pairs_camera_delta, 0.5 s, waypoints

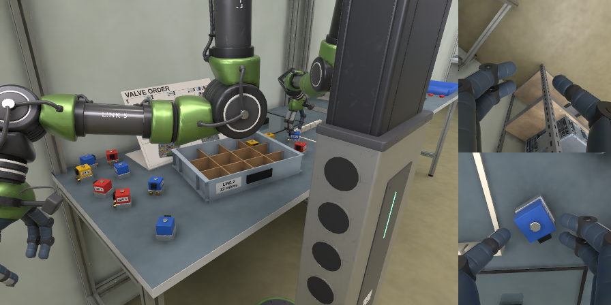R 296 -110 1347, 0 91 41, -72 29 -64, 53, tips 0 -36 145, 12 35 147, -12 35 147. L -328 177 482, -1 91 41, -11 40 -91, 40, tips 0 29 145, 12 -28 146, -12 -28 146. Base. Camera 512, 1 -91 -41

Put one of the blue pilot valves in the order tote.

R: position x=+0 y=+13 z=+6 rotation rx=-0.3 ry=-0.2 rz=+0.5 grip=+1 thumb thumb_x=+0 thumb_y=+0 thumb_z=+0 index index_x=+0 index_y=+0 index_z=+0 middle middle_x=+0 middle_y=+0 middle_z=+0 | L: position x=+0 y=+0 z=+0 grip=+1 thumb thumb_x=+0 thumb_y=+0 thumb_z=+1 index index_x=+0 index_y=+0 index_z=+1 middle middle_x=+0 middle_y=+0 middle_z=+1 | base forward=+0 left=+0 turn_left=+0.0
